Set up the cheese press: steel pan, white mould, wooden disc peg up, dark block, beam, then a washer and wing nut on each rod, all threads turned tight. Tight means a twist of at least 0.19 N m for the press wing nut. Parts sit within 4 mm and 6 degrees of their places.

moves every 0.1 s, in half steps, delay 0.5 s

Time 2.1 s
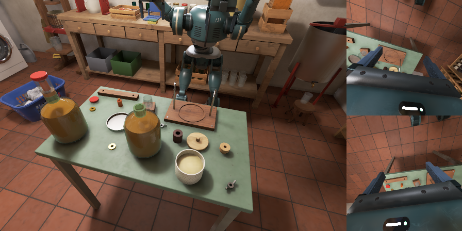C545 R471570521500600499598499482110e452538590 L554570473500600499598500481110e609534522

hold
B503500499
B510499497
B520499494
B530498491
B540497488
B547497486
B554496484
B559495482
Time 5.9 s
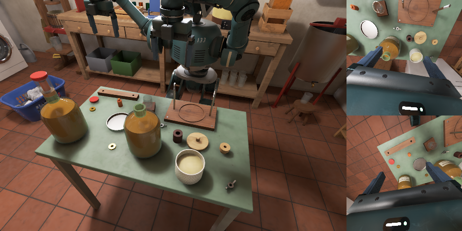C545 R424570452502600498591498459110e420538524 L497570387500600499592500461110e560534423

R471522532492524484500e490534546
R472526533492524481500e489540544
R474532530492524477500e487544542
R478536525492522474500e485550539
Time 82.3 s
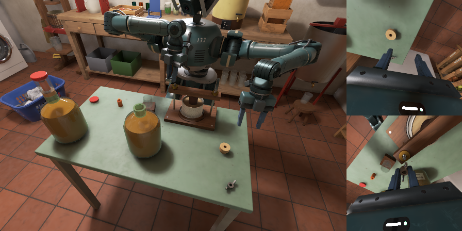C545 R498609421490599489576501435020e434560457 L572622361495597476598500481060e636573418

R516508506
R528516510e519494489
R522518507
R508514502
R500514500499500498500
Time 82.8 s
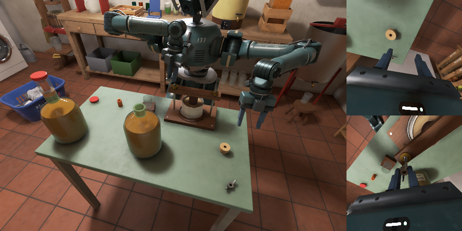C545 R498609422490599489576501435020e434560457 L572622361495597476598500481060e636573418

R500512500
R500512500
R500512500
hold
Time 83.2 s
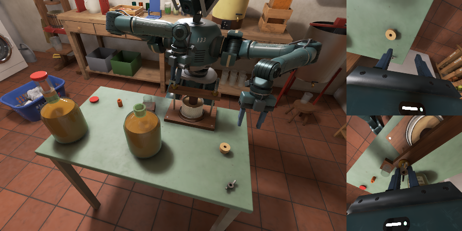C545 R502612424490599489576501435020e437559455 L572622361495597476598500481060e636573418

hold
R499506498500530500500
R499506498500564500500
R499504498500590500500
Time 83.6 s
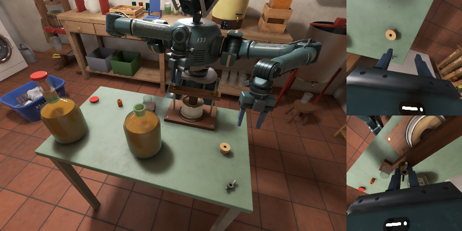C545 R502615424490599489576500435020e436561455 L572622361495597476598500481060e636573418

R500504500500606500500e524476500
R500504500500614500500
R500504500500610500500
R499504498500598500500e512482504
R499504498500578500500
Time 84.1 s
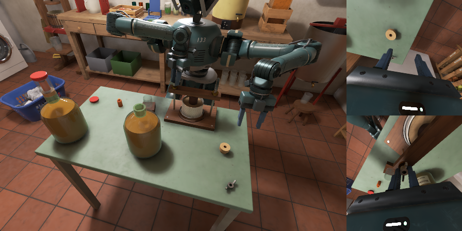C545 R502615424488599491559500419020e438559454 L572622361495597476598500481060e636573418

R499504498500546500500
R499504498500516500536
hold
hold
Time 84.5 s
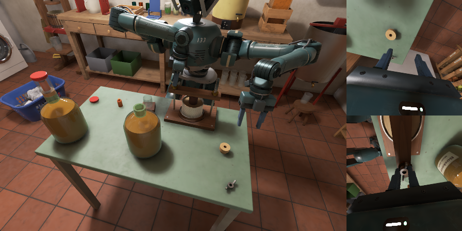C545 R502615424486599503483500402020e442555454 L572622361495597476598500481060e636573418

hold
hold
hold
hold
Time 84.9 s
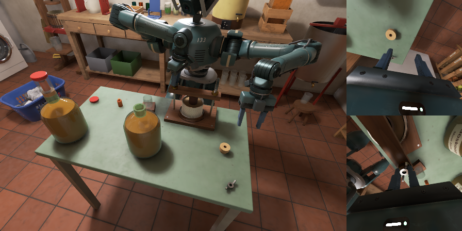C545 R502615424488599508448500415025e443553455 L572622361495597476598500481060e636573418

hold
R505500489
R510500476
R520500462499492498500
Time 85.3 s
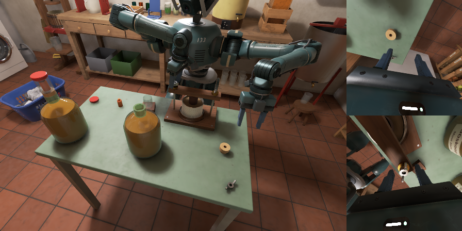C545 R502616424488599508448500415056e443553455 L572622361495597476598500481060e636573418

R525502454498484497500
R509502453497480495500
R488500457497480495500
R467500472497480495500
R454500485497480495500
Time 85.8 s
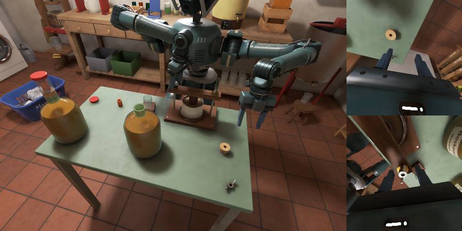C545 R503615421488599508448500414056e445553454 L572622361495597476598500481060e636573418

R450500505498480494500
R454500521498480494500
R469502536499480496500
R489502544499480496500
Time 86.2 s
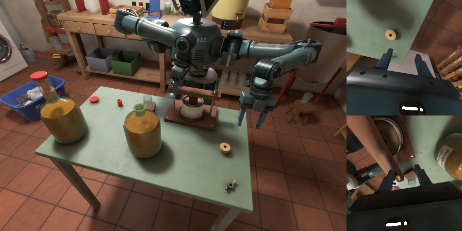C545 R505616412490599505460500408056e448557450 L572622361495597476598500481060e636573418

R513500544499480496500e484494516
R533498538499480496500e502492503
R552498523499480496500e521496488
R562500509501480494500e536500475
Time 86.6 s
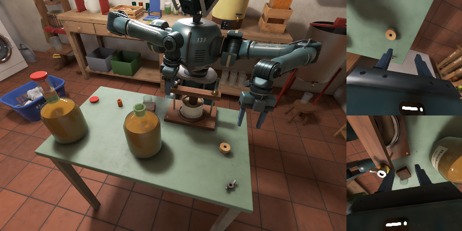C545 R495616412494600501475500403056e437559455 L572622361495597476598500481060e636573418

R562500492501480497500
R553502474500480500500
R532502462500480500500
R513500455501480497500
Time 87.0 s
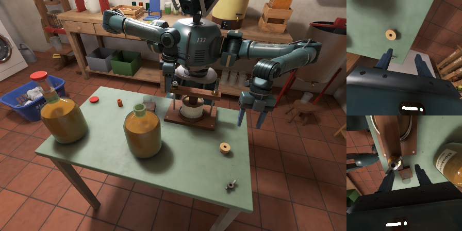C545 R497616421497600500490499401055e433558458 L572622361495597476598500481060e636573418

R488500457499482498500 L500500500
R468502464498480501500
R454502478500480500500
R448502494500480500500
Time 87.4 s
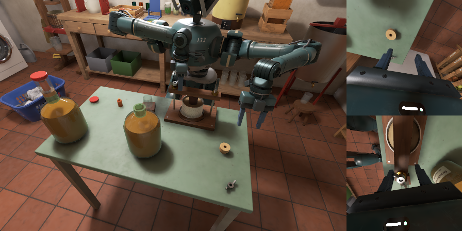C545 R509616419499600500505500400056e442559452 L572622361495597476598500481060e635573418

R452500515498480501500
R466500532500480500500
R490500546500480500500
R509500549501480502500
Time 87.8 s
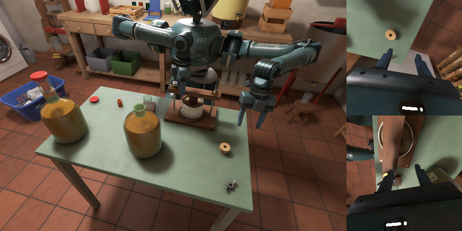C545 R508616411500600500521500402056e444562450 L572622361495597476598500481060e636573418

R531500546501480502500
R550500539500480500500e525486490
R559500523502480499500
R558500504502480499500
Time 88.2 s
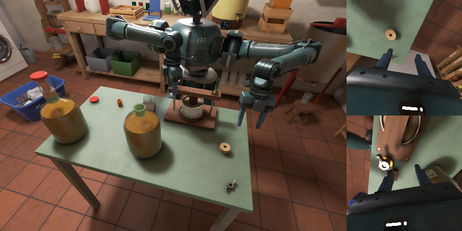C545 R499616413500600499535499406055e435564454 L572622361495597476598500481060e636573418

R548500482500480500500
R534500468500480500500
R513500458500480500500
R490500453499480498500
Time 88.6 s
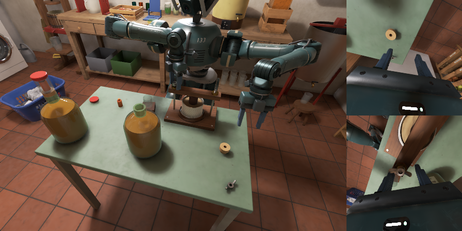C545 R504616423500600499549500413056e436562454 L571622361495597476598500481060e636573418

R470502460499482498500
R458502470500482500500
R452500489500480500500
R456500510500480500500
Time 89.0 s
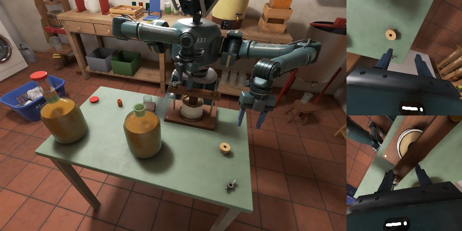C545 R514616420499600500562501422056e445563449 L572622361495597476598500481060e636573418

R469500533498480501500
R484500547498480501500
R502500557500480500500
R520500559503478501500
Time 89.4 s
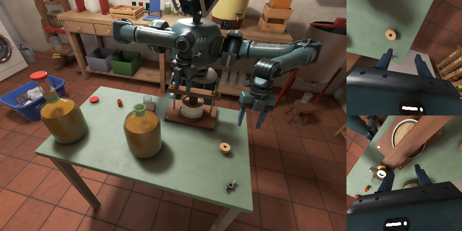C545 R510616412500600500573500432056e444566448 L572622361495597476598500481060e636573418

R538500549503480501500e517490493
R548500532500480500500e532488486
R550500510500480500500e540494480
R545500489500480500500
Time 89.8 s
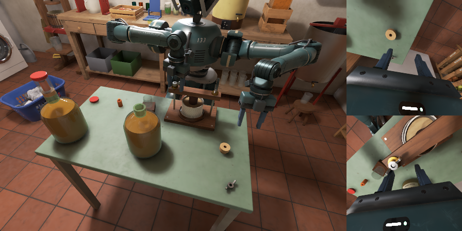C545 R503616417500600499582499443055e436567452 L572622361495597476598500481060e636573418

R532500469500480500500
R516500456500480500500
R495502450500480500500
R479502454499480498500
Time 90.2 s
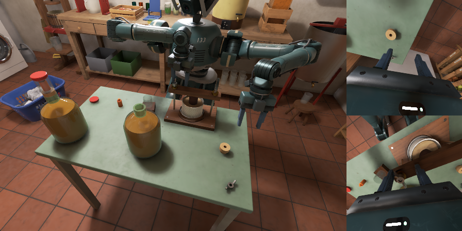C545 R510616428500600499590500457056e438565451 L572622361495597476598500481060e636573418

R464500469499482498500
R457500486500482500500
R457500512500480500500
R462500533500480500500
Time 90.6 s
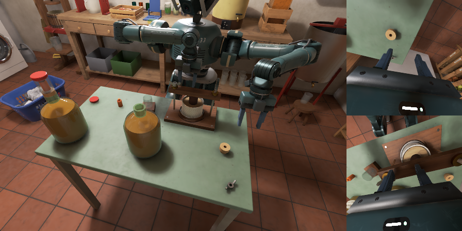C545 R517616422499600500596501472056e446566447 L572622361495597476598500481060e636573418

R473500550
R491500559
R515500555
R529500543e513484498
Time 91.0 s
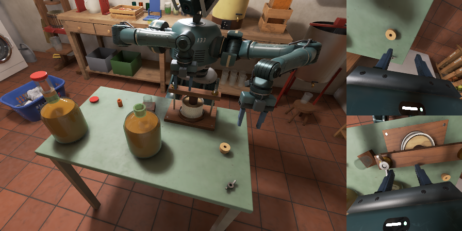C545 R510617415500600500599500486055e442569447 L572622361495597476598500481060e636573418

R524500525500498500500
R507500507
R488500486
R475500471
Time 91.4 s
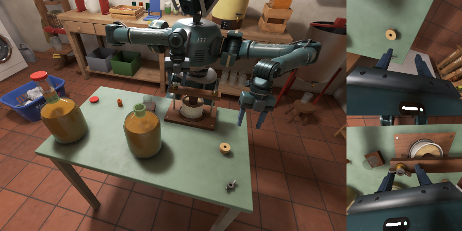C545 R505617425500600500600500495056e434570452 L572622361495597476598500481060e636573418

R470500467
R472500473
R483500485
hold
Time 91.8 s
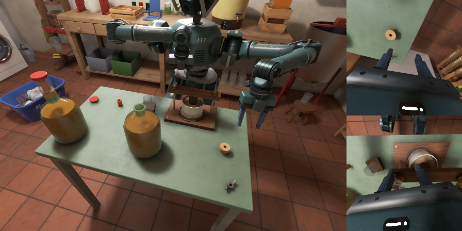C545 R509617431500600499600500496056e436567451 L572622361495597476598500481060e636573418

hold
hold
R500500500500500500460
R500500500500500500460
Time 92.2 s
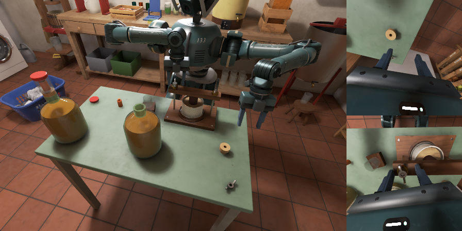C545 R503617425500600500600500496056e433569453 L572622361495597476598500481060e636573418

R500500500500500500460
R500500500500500500460
R500500500500500500465
hold
hold
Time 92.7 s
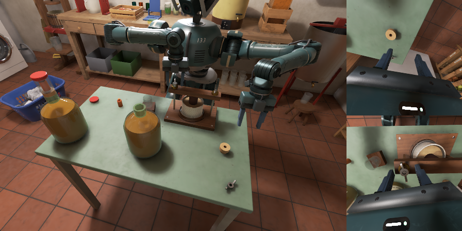C545 R502617424500600500600500496053e433570453 L572622361495597476598500481060e636573418

hold
R500500500500510500500
R500500500500528500500
R500500500500550500500
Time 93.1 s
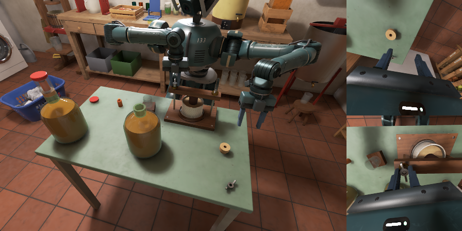C545 R502617424500600500600500496022e433570453 L572622361495597476598500481060e636573418

R500500500500572500500
R500500500500586500500e504476507
R500500500500590500500
R500500500500586500500
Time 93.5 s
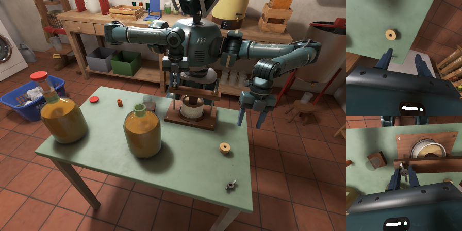C545 R502617424500600500599500490021e433569453 L572622361495597476598500481060e636573418

R500500500500580500500
R500500500500572500500
R500500500501562502500e506478508
R500500500500552500500
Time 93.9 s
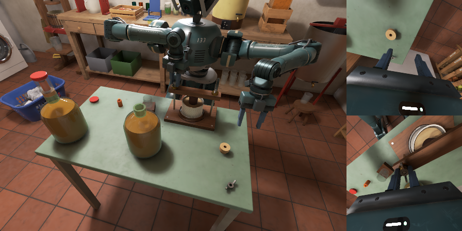C545 R502617424500600500579500439021e433566454 L572622361495597476598500481060e636573418

R500500500500544500500
R500500500500532500500
hold
R500500500500504500500
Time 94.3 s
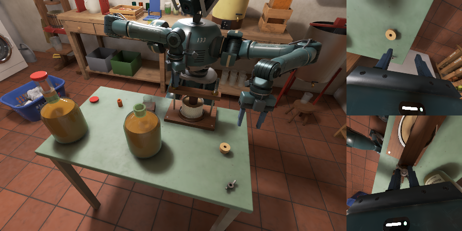C545 R502617424500600500533500406020e434562455 L572622361495597476598500481060e636573418

hold
hold
R500500500500508500500
R500500500500514500500
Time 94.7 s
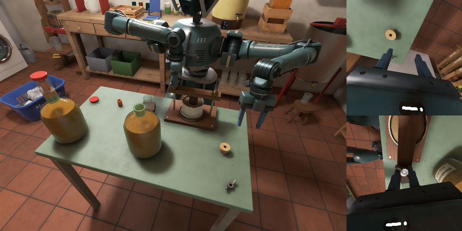C545 R503617424500600500506500400021e435559456 L572622361495597476598500481060e636573418

R500500500500518500500
R500500500500516500500
R500500500500510500500
hold
hold
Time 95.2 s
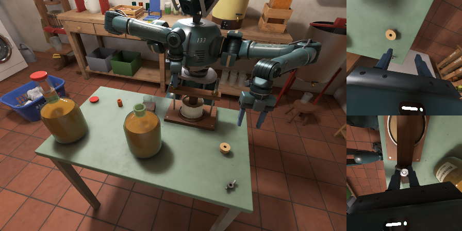C545 R503617424500600500502500400021e435559457 L572622361495597476598500481060e636573418

R500500500500502500525 L497508488502488499500e486486490
R500496500 L492516474506474498484
R500478500 L486524461512454499500
R496460501 L483530453516436502500
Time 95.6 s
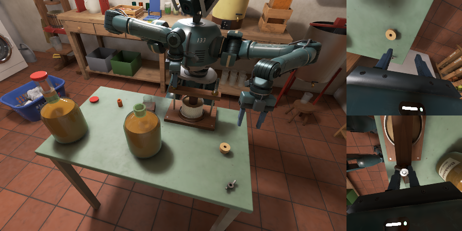C545 R502617424500600500494500400021e435558457 L572622361495597476598500481060e636573418

R476458504501498502500 L483532453519426504500
R452462508501494502500 L483530456519420507500e433496458
R421470512499484503500 L481528457518418509500e439504464
R396478517499474506500 L481526457515418512500e447512468
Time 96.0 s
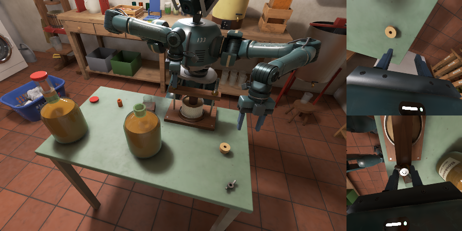C545 R502616424500600500493500400035e435558457 L570625357499598479600500495055e632571416

R384490518500468507500 L479526459513416515500e455518473
R383500516499464510500 L478526457511416517500
R384510513499460510500e440530565 L478528452508418519500
R386516509498458511500e445532566 L476528451503418519500
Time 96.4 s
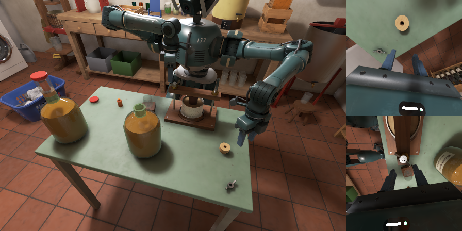C545 R495607425499600500497500400046e432556461 L566632347503600495586500551044e618569406

R387522508498458511500e451536567 L476528446502420521500
R389528507497458509500 L476528444499424520500
R390532504495458511500 L480528446497436517500
R390534502494458509500 L483524453496452512500
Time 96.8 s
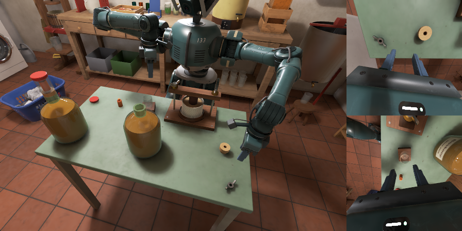C545 R470605429493600498522499403046e416560474 L562637338491600504539500592044e607573400

R391536499494460509500 L489516469497472507500
R389536500494462509500 L494508484497486502500
R391532499494466506500 L498502494
R395528498496472505500
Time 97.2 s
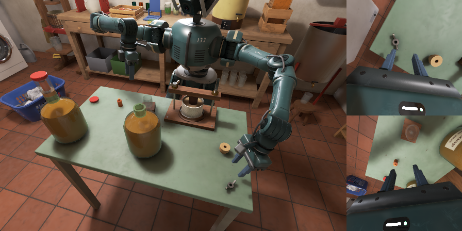C545 R445611430488599492552499414046e405569490 L556644326476597496481500598044e601579396

R420522499498480504500e497510536
R444512499497490502500e498506523
R473502499498496501500e499502510
R493502500
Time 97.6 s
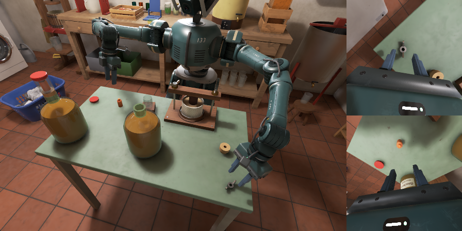C545 R421618431486598484574500433046e399579505 L554647320473596489463500593044e598583395

hold
hold
hold
hold
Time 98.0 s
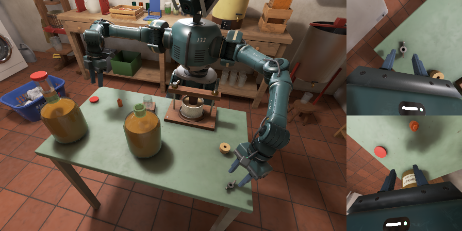C545 R405622430486597479582499443046e398583514 L554647320473596489463500593044e598582395

L492522496
L484542491501500502500
L488546493
L496536498
L500528500
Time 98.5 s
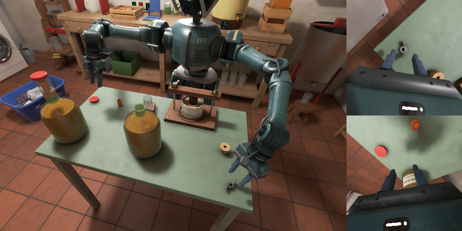C545 R405622430486597480582500443046e398583514 L554647320473596489463500593044e598583395

L502524499
L500518500
L500512500
L500506500
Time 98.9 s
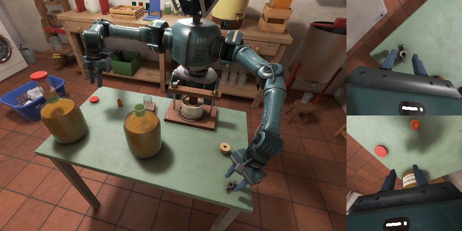C545 R405622430486597480582500443046e398583514 L552655319472595489463499593044e594587394

hold
hold
L500500500500500500460
L500500500500500500460
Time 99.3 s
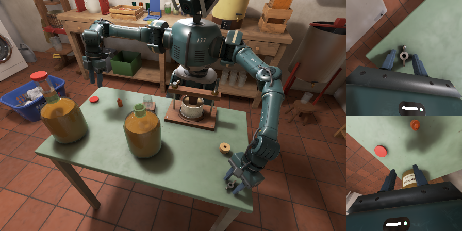C545 R405622430486597480582500443046e398583514 L552659319472595489463500593044e594590393

L500500500500500500461
hold
hold
hold
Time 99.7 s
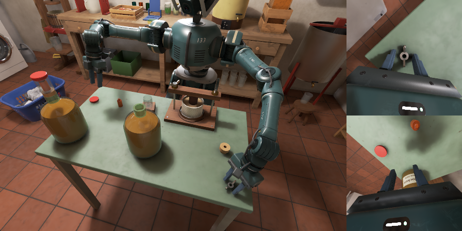C545 R405622430486597480582500443046e398583514 L552660319472595489463500593043e593591393

hold
hold
L501480502
L502458506
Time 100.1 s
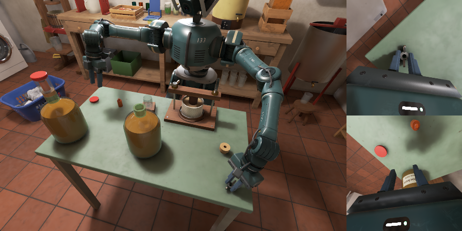C545 R405622430486597480582500443046e398583514 L552660319472595489463500593021e593591393

L501438526500506500500
L502428549502514499500e551438519
L504420567502522499500
L503418580500528500500
L502420585500534500500
L502422588503536501500
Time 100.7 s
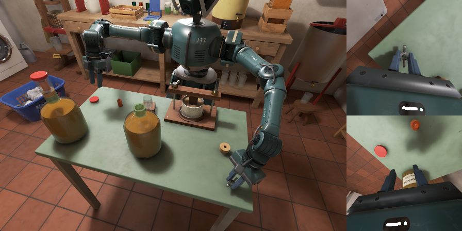C545 R405622430486597480582500443046e398583514 L552654320472595489463500593021e595588394

L500428589503538501500
L501432591502540499500
L500436594502542499500
L500440597501542502500e537482533
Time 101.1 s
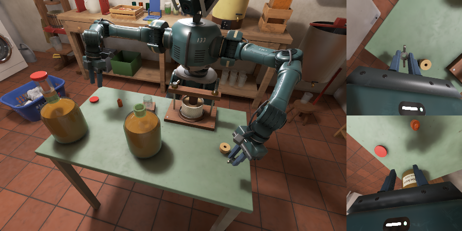C545 R405622430486597480582500443046e398583514 L553637335471596493480501598021e609575400

L501448601501542502500
L501454605502542499500
L499464609502540499500
L497472610503536501500
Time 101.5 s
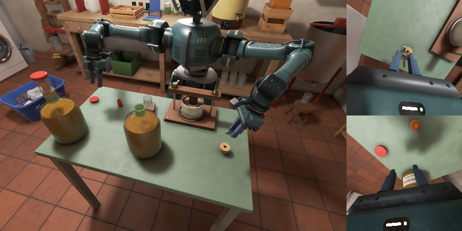C545 R405622430486597480582500443046e398583514 L553621355471596502509500600021e620569407

L498484615503534501500e526504524
L498494612502532499500e525504522
L499502595502524499500e518506517
L499508573503516501500e512508511
